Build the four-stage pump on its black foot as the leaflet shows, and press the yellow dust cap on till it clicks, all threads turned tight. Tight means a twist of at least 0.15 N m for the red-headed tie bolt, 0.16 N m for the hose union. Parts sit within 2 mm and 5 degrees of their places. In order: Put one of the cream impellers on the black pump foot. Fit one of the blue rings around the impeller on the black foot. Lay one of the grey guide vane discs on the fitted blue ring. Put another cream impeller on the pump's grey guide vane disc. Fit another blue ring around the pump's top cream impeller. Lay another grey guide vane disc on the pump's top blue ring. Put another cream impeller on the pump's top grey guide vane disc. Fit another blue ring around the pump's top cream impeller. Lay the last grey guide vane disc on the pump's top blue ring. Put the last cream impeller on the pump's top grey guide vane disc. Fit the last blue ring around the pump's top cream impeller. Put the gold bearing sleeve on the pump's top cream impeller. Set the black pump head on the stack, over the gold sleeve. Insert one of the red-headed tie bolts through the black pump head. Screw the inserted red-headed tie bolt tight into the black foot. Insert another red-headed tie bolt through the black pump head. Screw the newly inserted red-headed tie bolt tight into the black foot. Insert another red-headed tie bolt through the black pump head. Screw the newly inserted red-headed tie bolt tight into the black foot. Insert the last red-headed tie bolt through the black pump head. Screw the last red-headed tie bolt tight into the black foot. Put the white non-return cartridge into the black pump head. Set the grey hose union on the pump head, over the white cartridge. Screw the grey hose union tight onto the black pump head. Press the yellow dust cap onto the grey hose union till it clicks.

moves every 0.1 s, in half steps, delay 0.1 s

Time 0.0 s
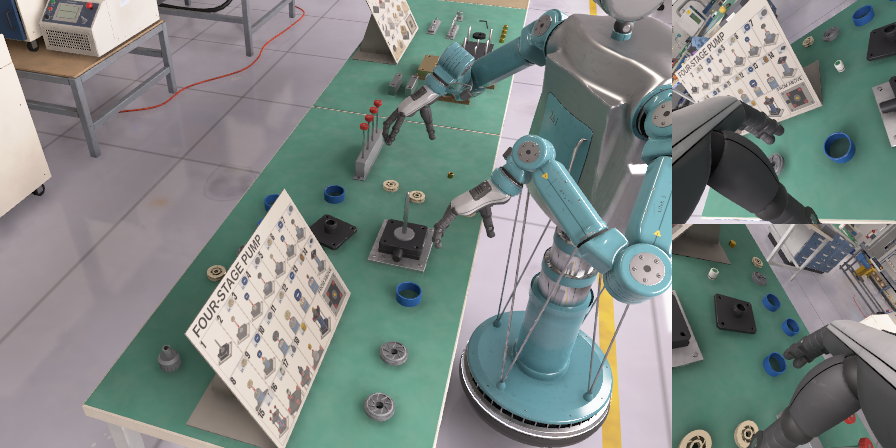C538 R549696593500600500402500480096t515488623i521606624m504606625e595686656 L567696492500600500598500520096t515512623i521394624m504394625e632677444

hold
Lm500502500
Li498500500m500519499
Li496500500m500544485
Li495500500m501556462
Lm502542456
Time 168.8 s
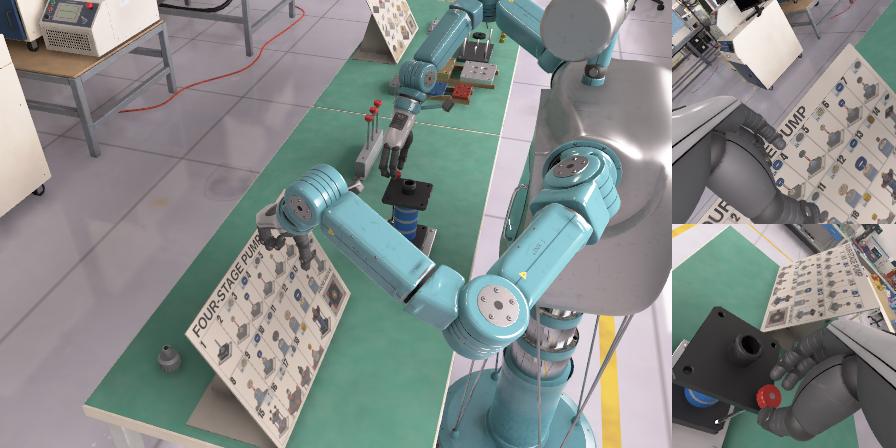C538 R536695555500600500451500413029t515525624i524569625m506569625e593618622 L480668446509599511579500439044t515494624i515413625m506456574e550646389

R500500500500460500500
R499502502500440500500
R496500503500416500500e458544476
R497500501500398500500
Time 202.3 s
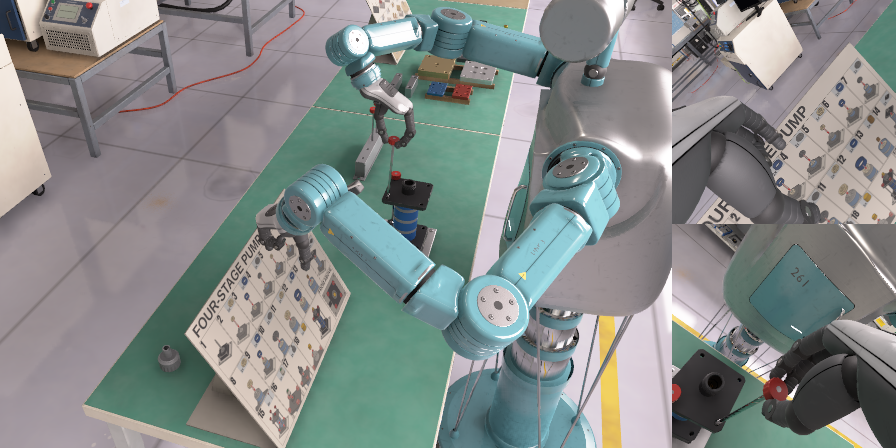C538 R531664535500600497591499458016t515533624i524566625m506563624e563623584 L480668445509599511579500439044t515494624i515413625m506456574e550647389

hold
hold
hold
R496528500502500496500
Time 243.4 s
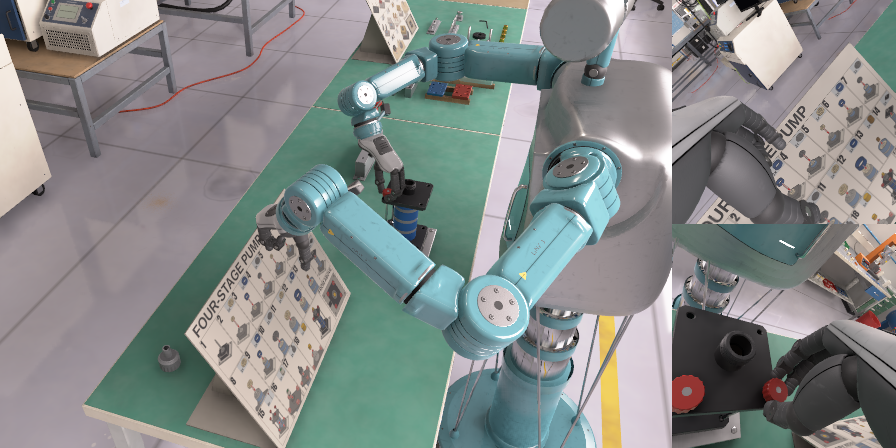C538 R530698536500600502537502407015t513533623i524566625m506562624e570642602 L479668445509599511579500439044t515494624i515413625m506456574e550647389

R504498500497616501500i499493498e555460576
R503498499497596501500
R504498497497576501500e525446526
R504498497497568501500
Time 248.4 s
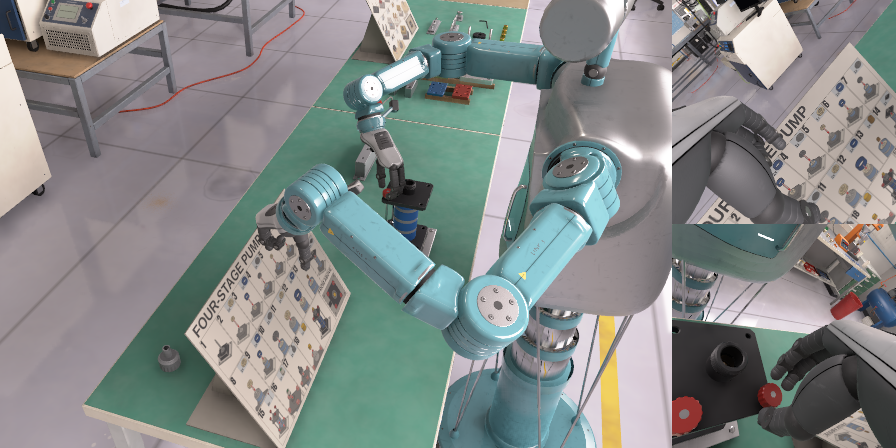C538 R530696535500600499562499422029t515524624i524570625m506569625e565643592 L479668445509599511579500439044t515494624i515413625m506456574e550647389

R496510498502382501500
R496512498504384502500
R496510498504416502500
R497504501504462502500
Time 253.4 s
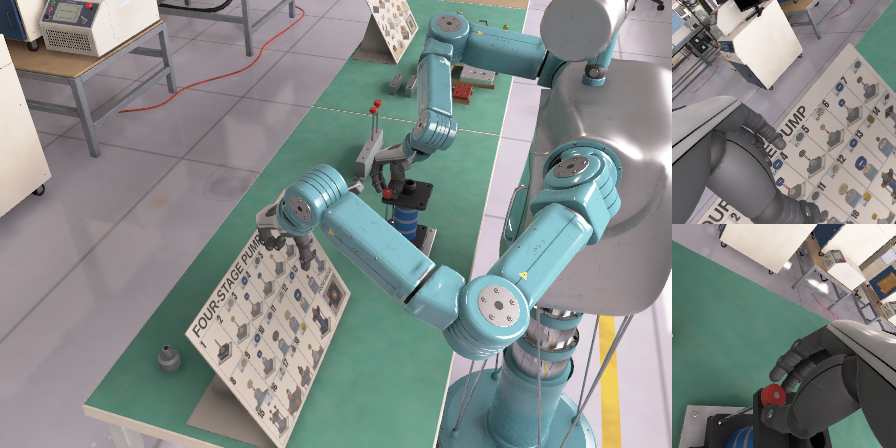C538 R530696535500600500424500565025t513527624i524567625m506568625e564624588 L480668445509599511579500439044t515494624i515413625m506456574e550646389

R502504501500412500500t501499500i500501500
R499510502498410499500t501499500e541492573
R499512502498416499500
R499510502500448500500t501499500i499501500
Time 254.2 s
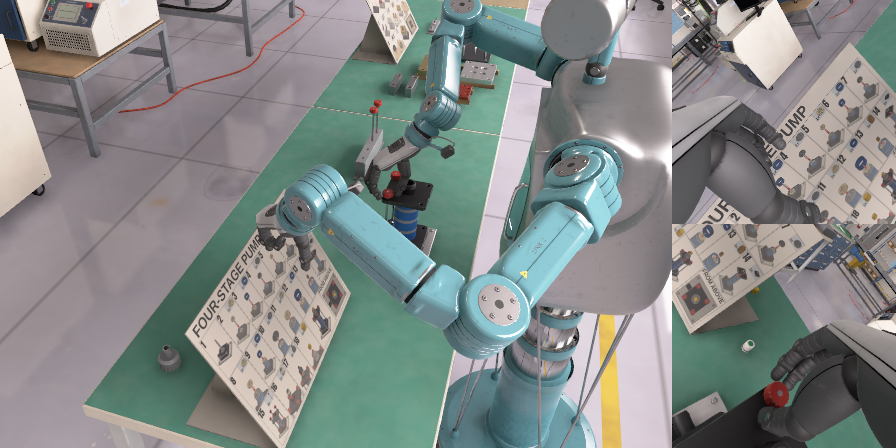C538 R530699535500600501401500489029t515525624i524569625m506569625e573622604 L479668445509599511579500439044t515494624i515413625m506456574e550646388

R500500500t500504500i500496500m500495500
Rt500504500m500495500
R499500497t500504500i500496500m500495499
Rt500504500i500496500m500495500
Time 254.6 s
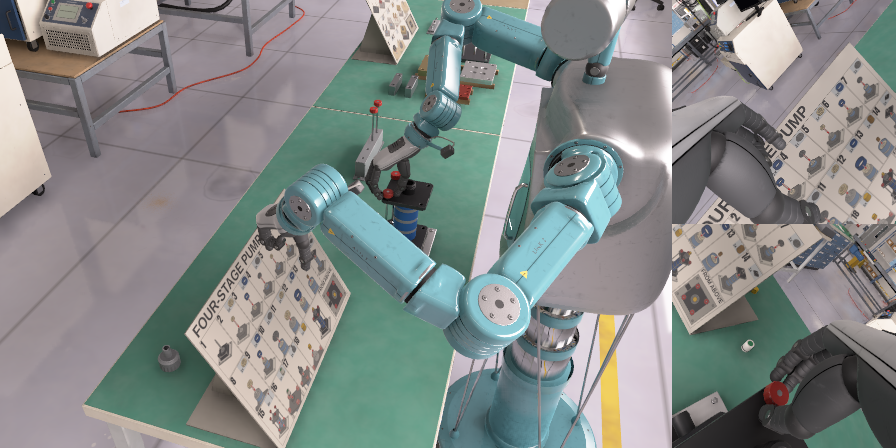C538 R531699535500600500401500489022t515528624i524566625m506564625e573622604 L480668445509599511579500439044t515494624i515413625m506456574e550646388

Rt500499500i500496500m501500500
Ri500496500
Rt501506499i500499500m500496499
Rt502519495i499494498m499490496
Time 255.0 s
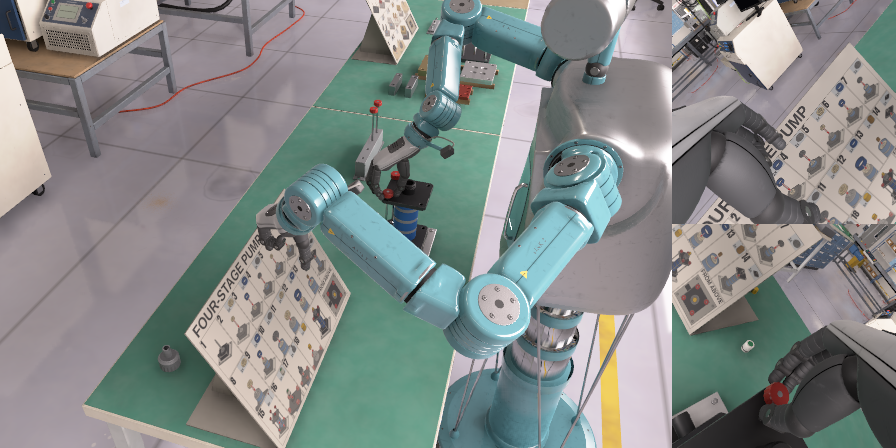C538 R530698535500600500401500490019t515528624i524562625m507563626e573622604 L479668445509599511579500439044t515494624i515413625m506456574e550646388

Rt502524492i498491496m499488495
R500500500500506500500
R500500500500524500500t502521493i499490497m500488495
R500500500500544500500i499490497
R500500500500554500500e474504459
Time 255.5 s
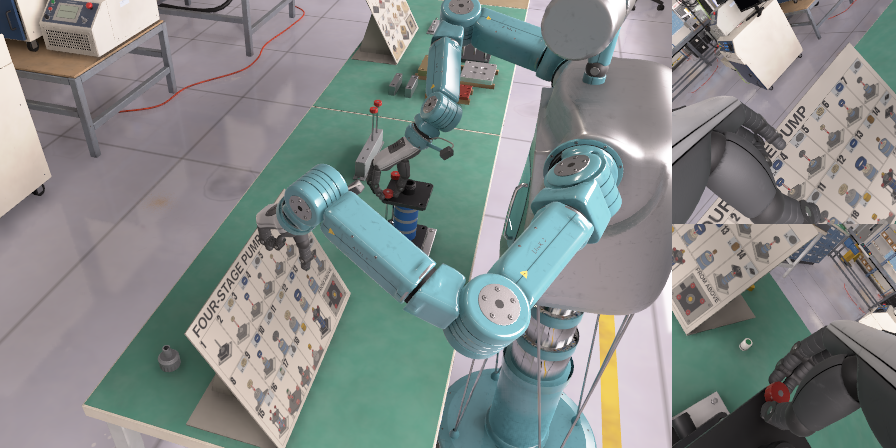C538 R531699535500600500400500501016t514531624i524561625m507562625e571624600 L480668445509599511579500439044t515494624i515413625m506456574e550646388

R500500500500558500500t504521493
R500500500500558500500t506524492i498490497m498486494
R500500500500558500500t508527490i497489496m498484493
R502500501500558500500t510530488i497488495m498483492e478510450
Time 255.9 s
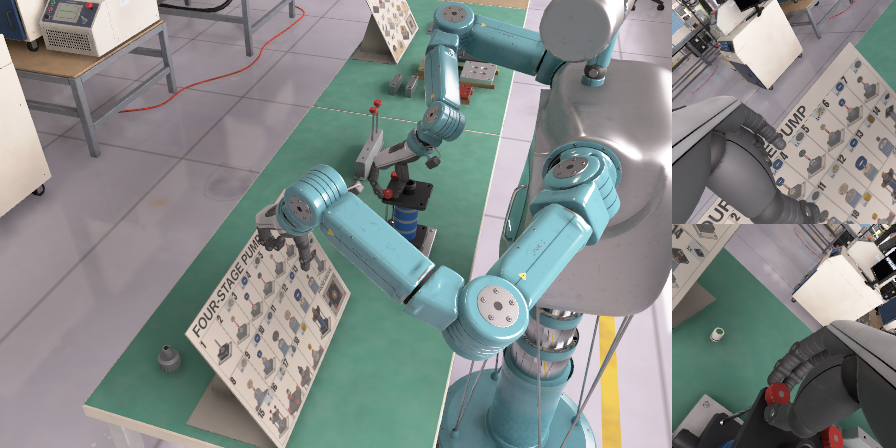C538 R530699535500600500410500543015t510531624i524560625m506563626e565626591 L479668445509599511579500439044t515494624i515413625m506456574e550647389

R502500501501558498500
R502500501501558498500t512529488
R502498501500556500500m501483492
R502498501500536500500
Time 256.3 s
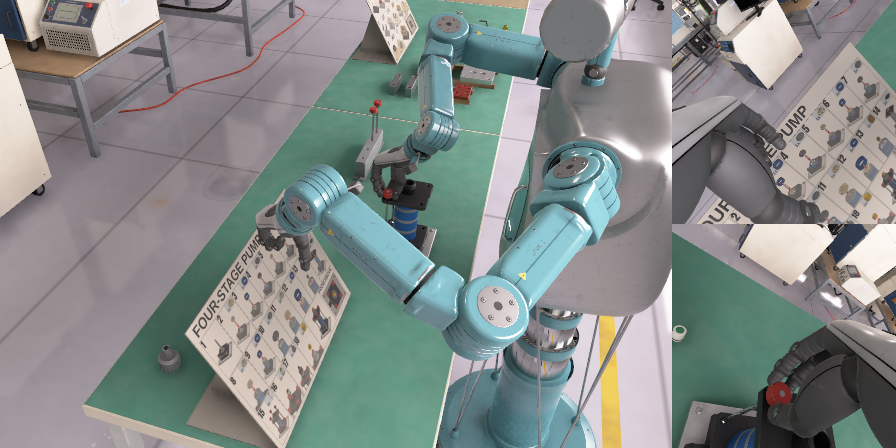C538 R530699535500600500435500576013t508533623i524560624m505562626e562629582 L479668445509599511579500439044t515494624i515413625m506456574e550647389

Rt515528489i497487495
R499498497500502500500
hold
Rt512522492i497489496m498487494
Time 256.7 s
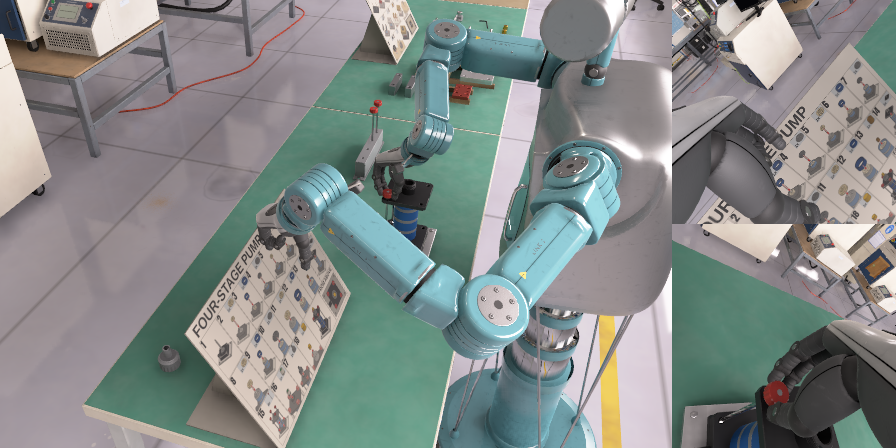C538 R531699535500600500444500583014t509532623i525561625m508562625e561630581 L480668446509599511579500439044t515494624i515413625m506456574e550647389

Rt504508498i499496499m499495498
Rt500499500i500501500m500501500
Rt500499500i500501500m501501500
Rt501498500i500502500m501502500
R499500497t501498500i500502500m500502500
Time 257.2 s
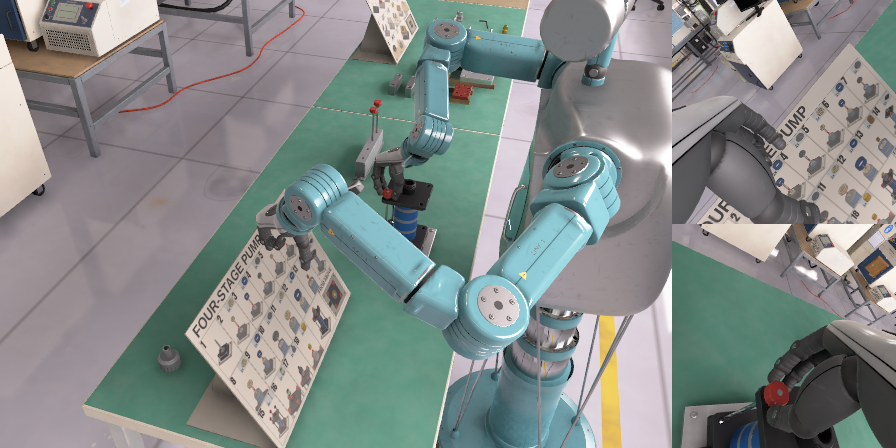C538 R531698535500600500444500583019t508530623i525564625m508565626e561630581 L480668445509599511579500439044t515494624i515413625m506456574e550647389

Rt502494500i500506500m500505499
R500498500t504493500i499508500m499507499
R500492500t505495501i499505500m499506499
R500474500m499502500
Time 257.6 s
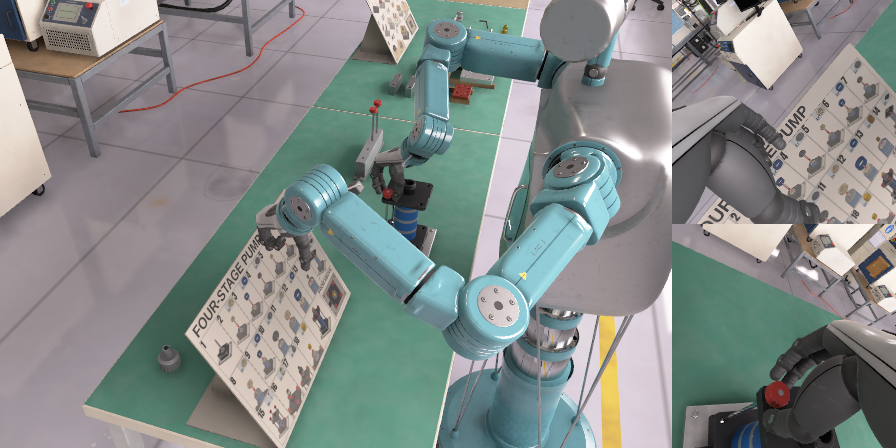C538 R531698535500600500444500583032t512524624i524571625m507571625e561629581 L480668445509599511579500439044t515494624i515413625m506456574e550647389

R499458506
R493446535500496500500t502500500e517460533
R488444570500490500500e533450567
R484450595500488500500e550438582 Le500500500
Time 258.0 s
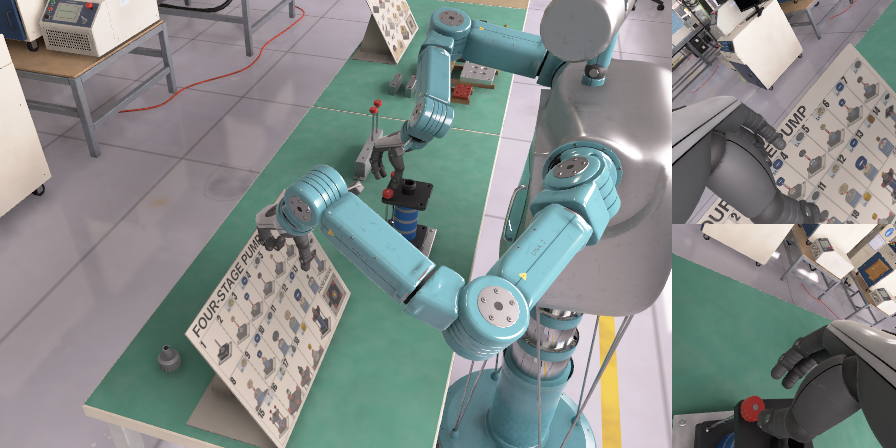C538 R529687542500600500441500581032t515523624i524571625m507571625e565622589 L479668445509599511579500439044t515494624i515413625m506456574e550646388

R482458608500486500500e561446590
R480462612500486500500
R481464614501486498500
R483470615500486500500
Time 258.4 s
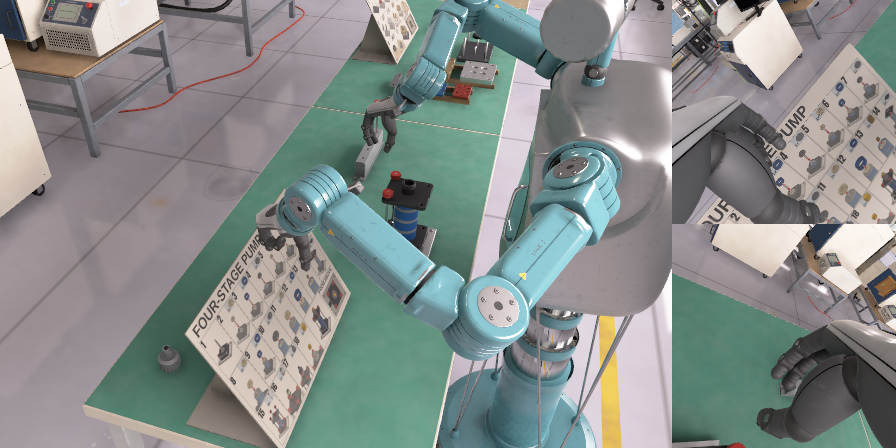C538 R525679566500600500433500574032t515523624i524571625m507571625e579614609 L480668445509599511579500439044t515494624i515413625m506456574e550647388

R485476616500486500500
R487486617502486501500
R489494621502486501500
R494498621500486500500
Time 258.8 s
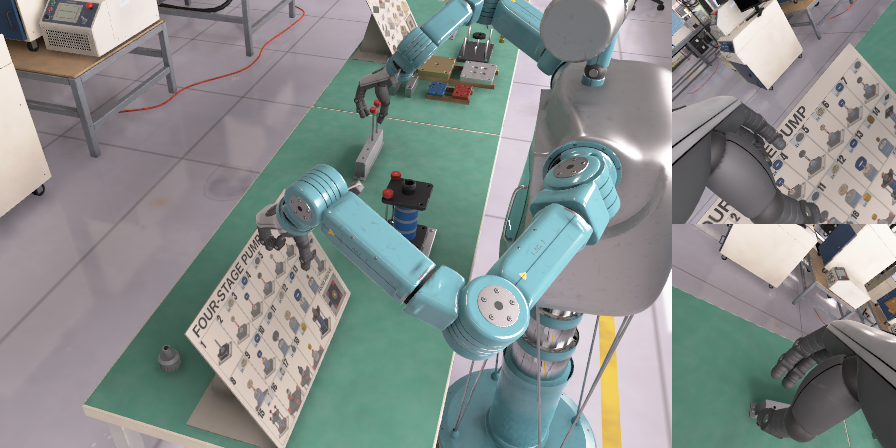C538 R522675591500600500425500567032t515523624i524571625m507571625e596617624 L480668445509599511579500439044t515494624i515413625m506456574e550647388

R498500621500486500500
R505502620502486501500e572516535
R510504620502486501500m500499500
R514510617500486500500
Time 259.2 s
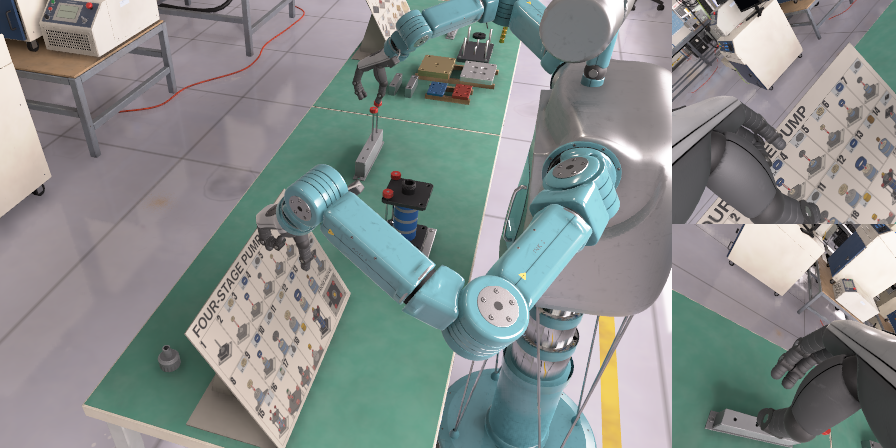C538 R523676618500600500419500558032t515523624i524571625m507571625e611622632 L480668445509599511579500439044t515494624i515413625m506456574e549647389

R516518617500486500500
R518530613500486500500
R519540611502486501500e537522510
R522544610502486501500e530518507
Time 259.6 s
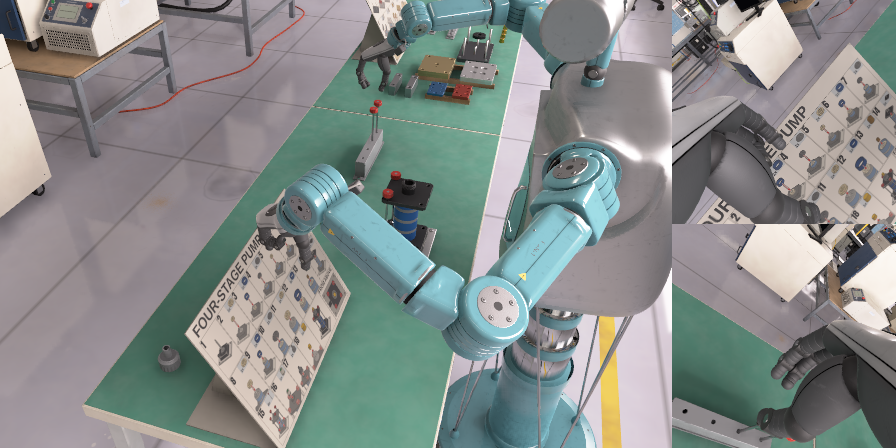C538 R527682642501600500413501549032t515523624i524571625m507570625e621628635 L480668445509599511579500439044t515494624i515413625m506456574e550647389

R522542606502486501500
R518536586500490500500
R513526563500492500500
R506512532
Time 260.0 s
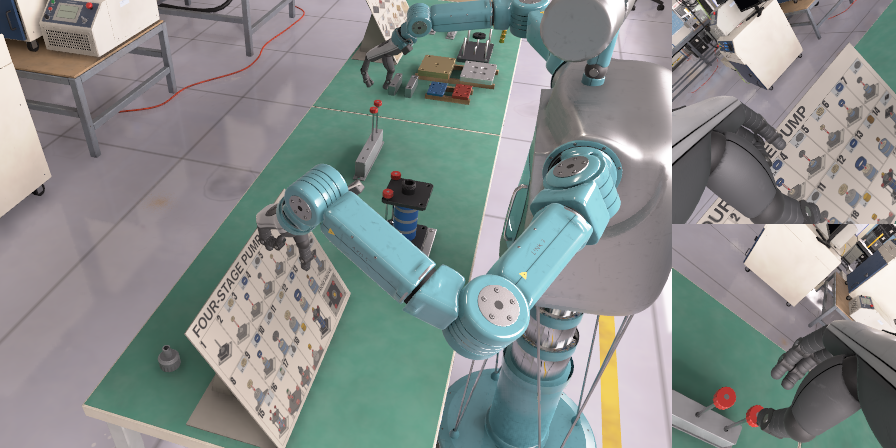C538 R531689661501600499409501542032t515523624i524571625m507570625e623631636 L479668445509599511579500439044t515494624i515413625m506456574e550647389

R502504510
R500500500502500501500
hold
hold
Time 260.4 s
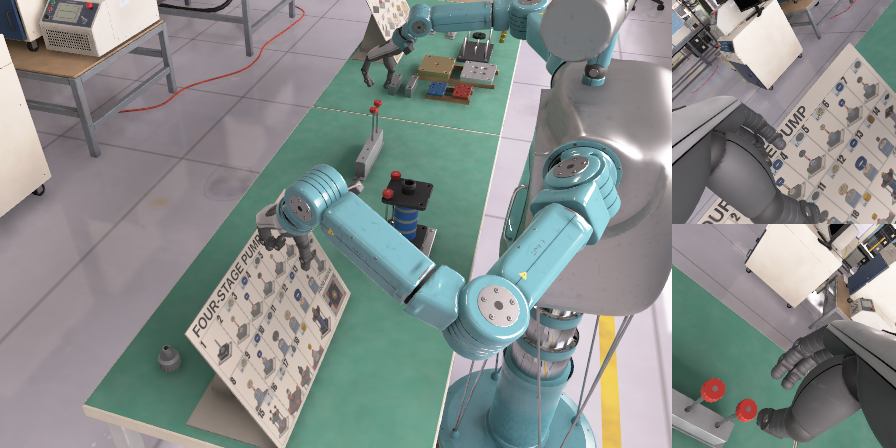C538 R531690662500600500409500541032t515523624i524571625m507570625e623632636 L480668445509599511579500439044t515494624i515413625m506456574e550647389

R501536498
R501570498
R500574500
R500556500
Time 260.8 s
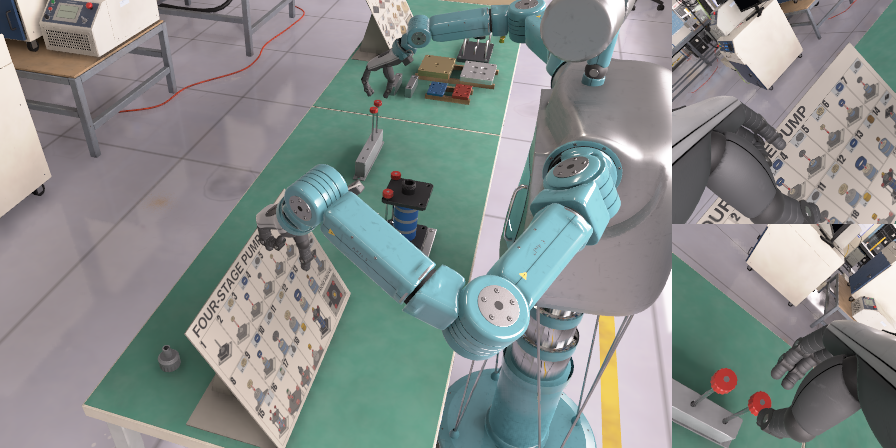C538 R531701662500600500409500541032t515523624i524571625m507570625e622635636 L479668445509599511579500439044t515494624i515413625m506456574e550647389

R500530500
R500510500
hold
hold
hold
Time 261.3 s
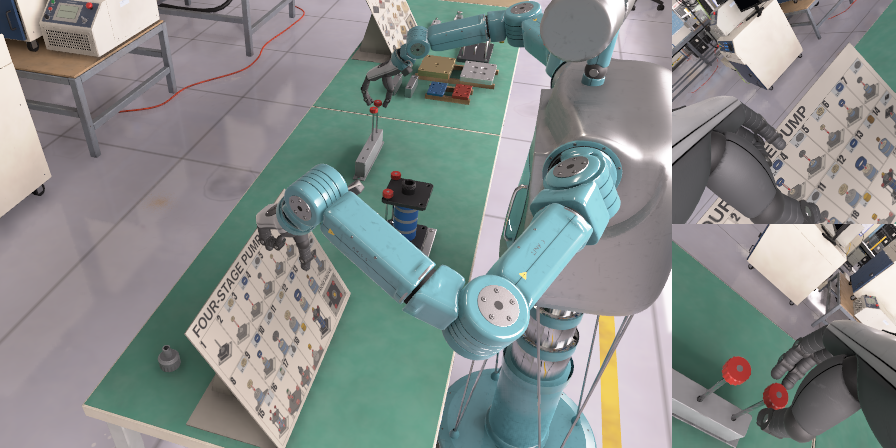C538 R531705662500600500409500541032t515523624i524571625m507570625e621636635 L480668445509599511579500439044t515494624i515413625m506456574e550647389

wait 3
Rt500504500i500496500m500495500
hold
Rt500504500i500496500m500495500
Rt500504500i500496500m500495500
Ri500496500m500495500
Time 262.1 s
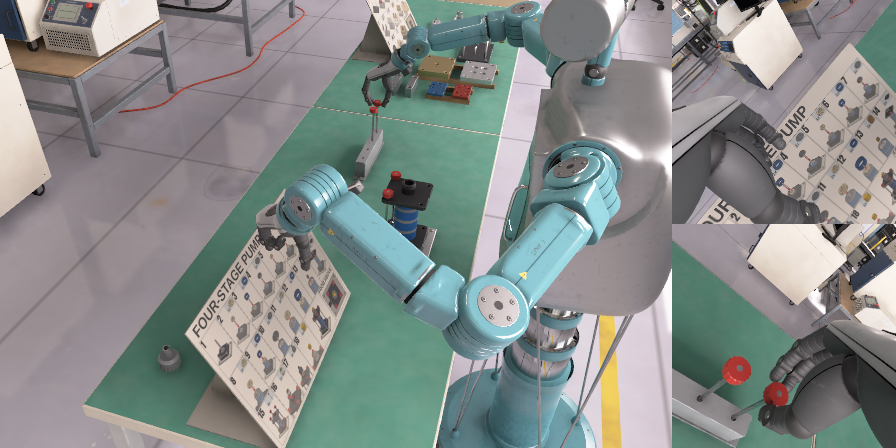C538 R531705662500600500409500541022t515528624i524566625m507564625e621636635 L480668445509599511579500439044t515494624i515413625m506456574e550647389

Rt500504500i500496500m500495500
Rt500499500i500496500m500501500
Ri500496500
Rt500502499i499500500m499498499
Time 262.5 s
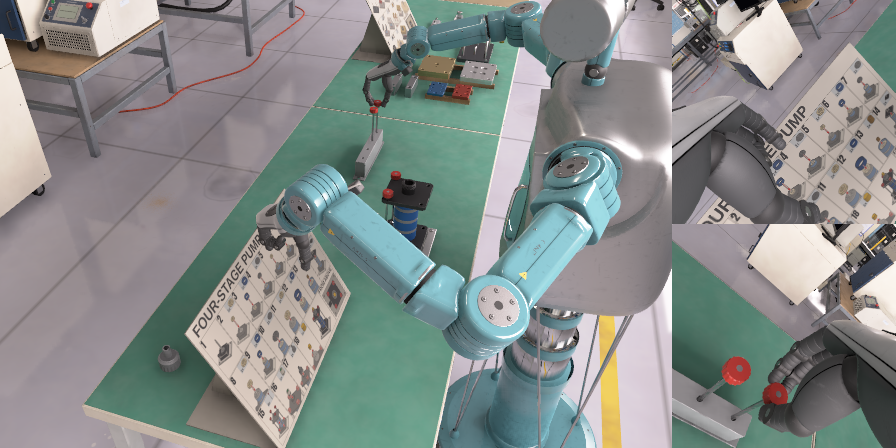C538 R531705662500600500409500541021t515527625i524562625m507564626e621636635 L480668445509599511579500439044t515494624i515413625m506456574e550647389

Rt501510498i499499499m499494498
R502498501t501514497i499497499m499492498
R500492500t501511498m500495499
R500476500t500511498i499495499m500494498
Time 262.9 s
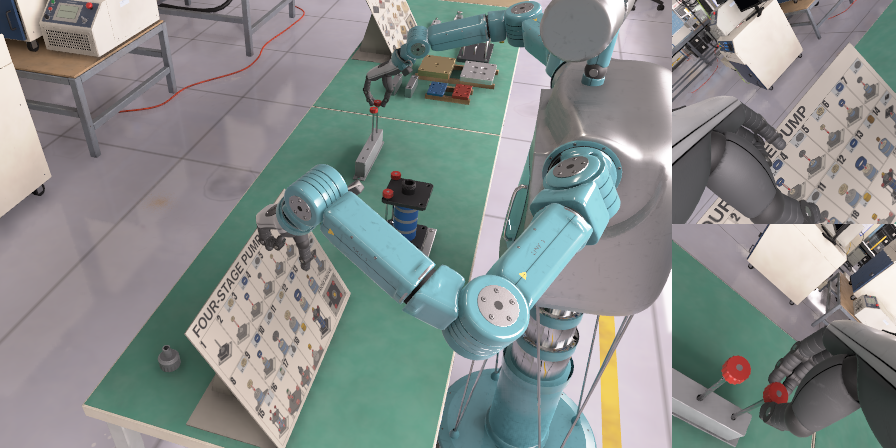C538 R532704662500600500409500541017t516530624i524563625m506562626e621636635 L480668445509599511579500439044t515494624i515413625m506456574e550647389

R500456500t500511497i499494498m500493497e506478501
R500434500
R499416497
R501410498498498499500
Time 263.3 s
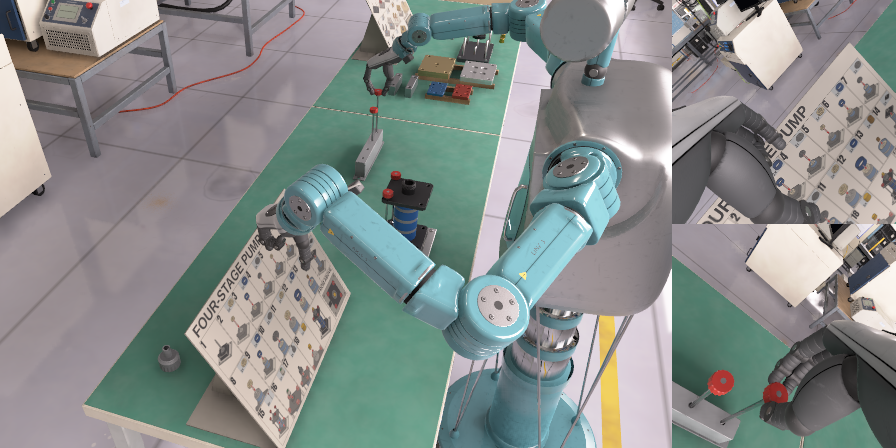C538 R531691662500600500409500541017t515529624i524562625m506562625e623631636 L480668445509599511579500439044t515494624i515413625m506456574e550647389

R502404496498494499500t501512496
R501394485500474500500t501513496
R503384472500452500500
R505380464500440500500t501514496i499494498m500492497
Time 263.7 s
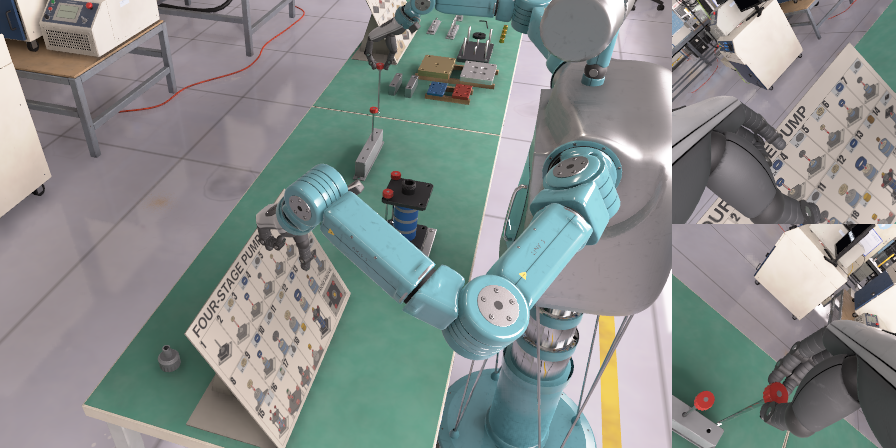C538 R532668659500600500403500524017t515530624i524562625m506562625e625627635 L480668445509599511579500439044t515494624i515413625m506456574e550647389

R504380457500434500500t501515496i499493498e476460490
R505388446498430499500
R508398432498428499500
R511420413500428500500
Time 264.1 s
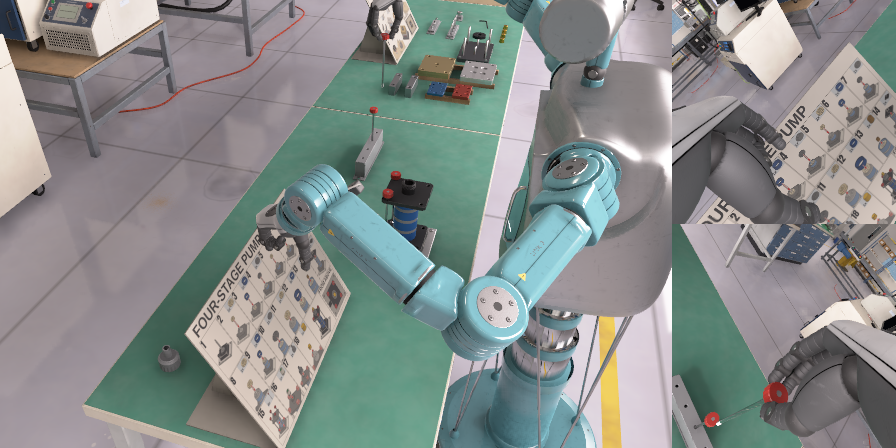C538 R534644648500600500404500473017t515530624i524562625m507562625e619619633 L479668445509599511579500439044t515494624i515413625m506456574e549647389

R514442399501428498500
R515468384499428497500
R515486375498430499500e485494494
R517496371498434499500e485492494
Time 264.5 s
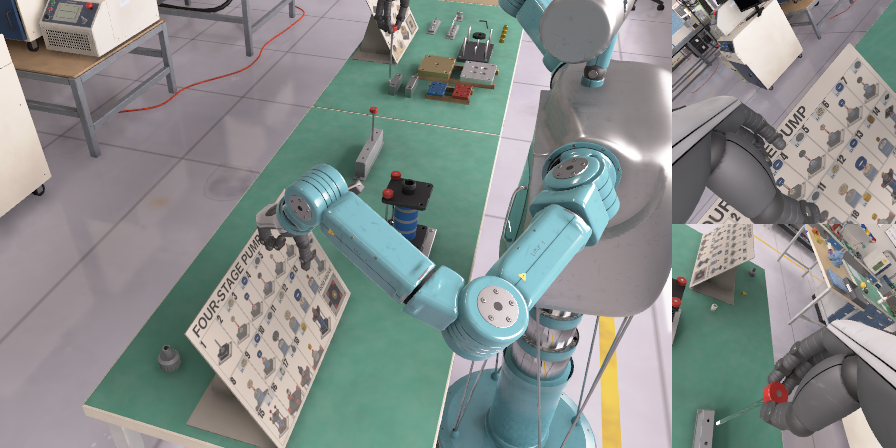C538 R537636624499600500430500428017t515530624i524562625m507562625e615616631 L479668445509599511579500439044t515494624i515413625m506456574e550647389

R517500371499434497500
R517504371499434497500
R515504371499434497500
R518504370498436499500e453488478
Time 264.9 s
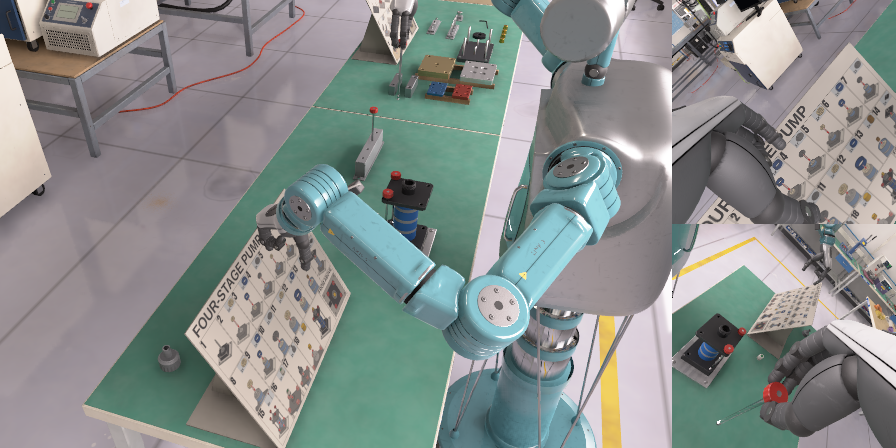C538 R541635597500600501472501404017t515530624i524562625m507562625e608615629 L479668445509599511579500439044t515494624i515413625m506456574e550647389

R518504370498436499500
R518502370499436497500
R517502371499434497500
R517504371498434499500e424486443
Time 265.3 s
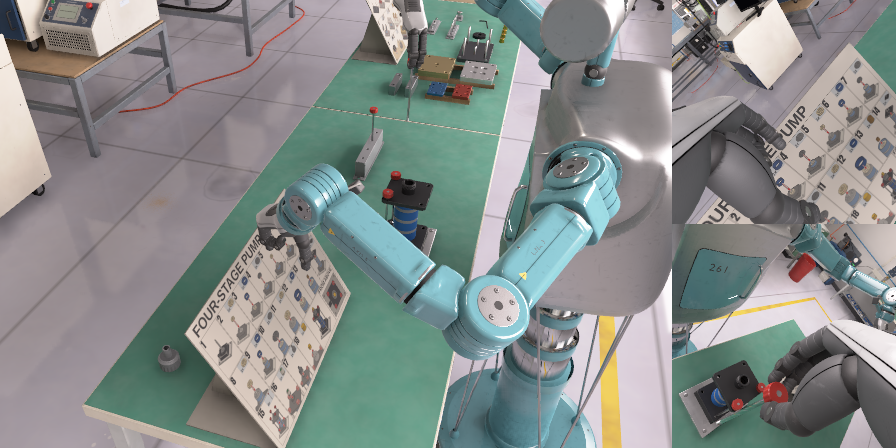C538 R544636569500600501521501402017t515530624i524562625m507562625e594613621 L480668445509599511579500439044t515494624i515413625m506456574e550647389

R519506372498434499500e424488434
R518524379498434499500e418500424
R515548388499432497500e421512418
R512576407498430499500e430528423
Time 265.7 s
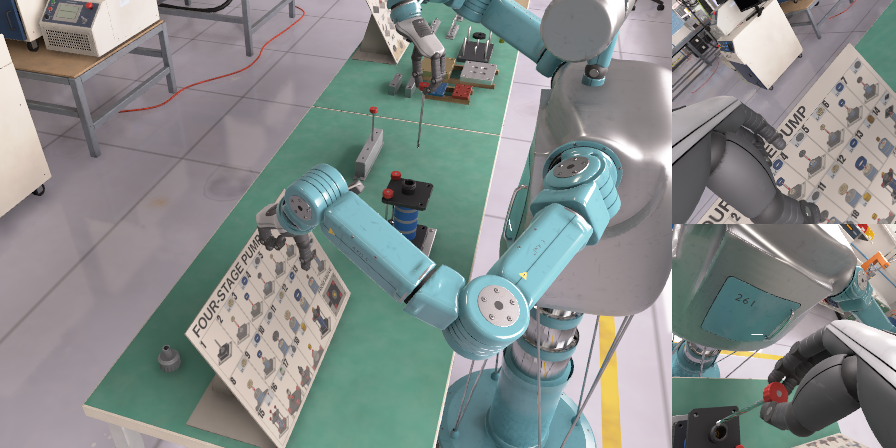C538 R548641543501600501566500425017t515530624i524562625m507562625e577612605 L480668445509599511579500439044t515494624i515413625m506456574e550646389

R510594424498434499500
R508584446500448500500
R505562464500464500500
R504532484500482500500t502515496m499491496
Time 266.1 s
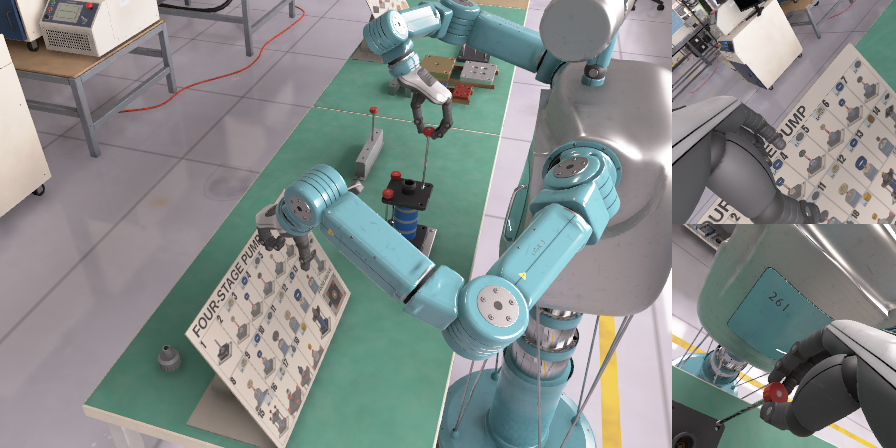C538 R550658530501600501590499456017t515530624i524562625m507562626e567621592 L479668445509599511579500439044t515494624i515413625m506456574e550647389

R503510495
R500500500499500502500
hold
R498502499
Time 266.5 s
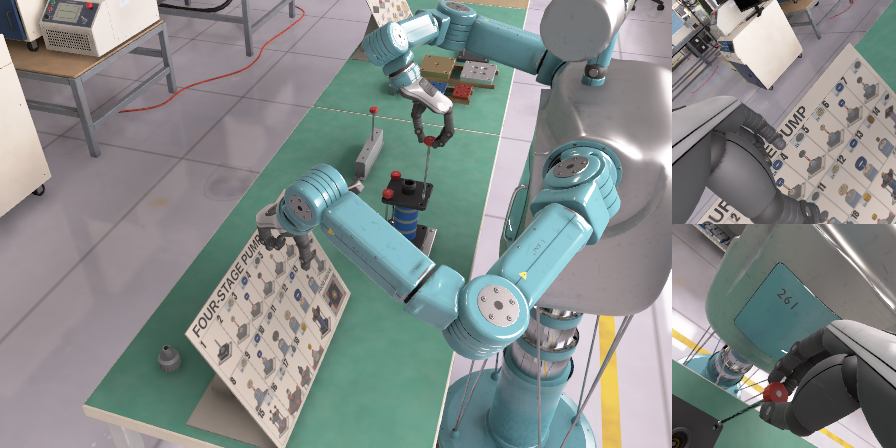C538 R550660529501600500591500459016t515530624i524562625m506561625e566622592 L480668445509599511579500439044t515494624i515413625m506456574e550647389

R496512498
R495522497
R496516498
hold
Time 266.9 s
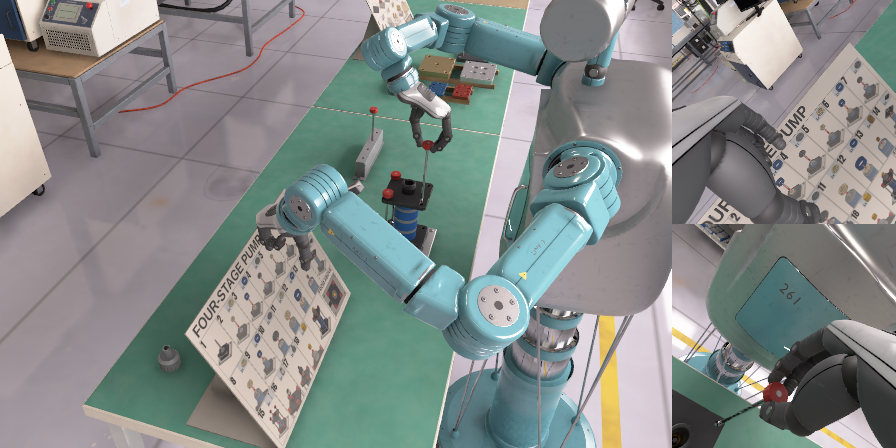C538 R549663529501600500591500458016t515530624i524562625m506561625e566624591 L479668445509599511579500439044t515494624i515413625m506456574e550647389

hold
R502502501
R503502504
hold
hold
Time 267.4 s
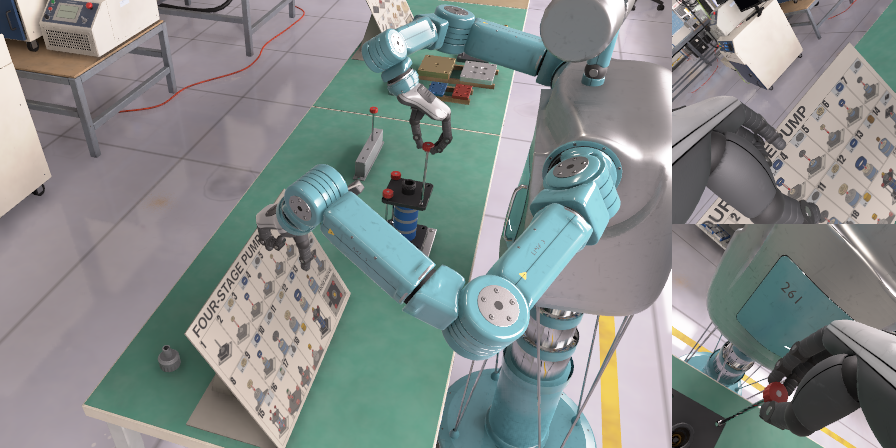C538 R550663529501600500591500458016t515530624i524562625m506561625e566624592 L480668445509599511579500439044t515494624i515413625m506456574e550647389

hold
R500504500e502492501
R500506500e500498500
R500508500t500514496e498504499
